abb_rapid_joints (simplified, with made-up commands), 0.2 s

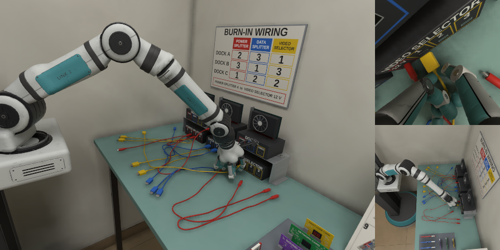R joints 24 51 83 32 22 128, 748 -254 820, 49 0 -87, -87 -1 -49, 38, tips 0 28 100, 10 -2 148, 16 22 108, -16 22 108, -8 -1 146. Torso joints 632. Base. Camera 111 -751 1305, 56 75 -36, 81 -58 6
MoveAbsJ [24.2,50.8,82.9,31.9,22.2,128.2], v10, fine, tool0;
g_MoveTo 38.4;
Set_thumb [0.0,27.7,100.4];
Set_index [9.7,-1.8,147.5];
Set_middle [15.8,22.1,108.2];
Set_ring [-15.7,21.6,107.9];
Set_little [-7.8,-1.5,146.5];
Set_torso [632.1];
Set_base [0.0,0.0,0.0];

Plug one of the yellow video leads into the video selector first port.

MoveAbsJ [24.2,50.8,82.6,31.6,22.4,128.6], v10, fine, tool0;
g_MoveTo 38.8;
Set_thumb [0.0,28.5,100.0];
Set_index [-3.0,-0.1,140.9];
Set_middle [15.7,22.1,108.2];
Set_ring [-16.0,21.8,108.1];
Set_little [11.0,1.6,133.6];
